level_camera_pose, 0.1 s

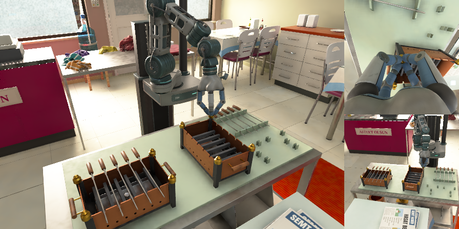R 154 464 857, 5 98 -18, -13 -17 -98, 8, tips 0 -11 156, 15 0 158, 0 16 157, -12 0 157. Base. Camera 623, -2 49 87, 100 3 0
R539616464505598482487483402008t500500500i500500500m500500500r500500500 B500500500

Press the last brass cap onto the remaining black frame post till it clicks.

R538617464505598482487483402000t500511494i476500486m500479488r517500490
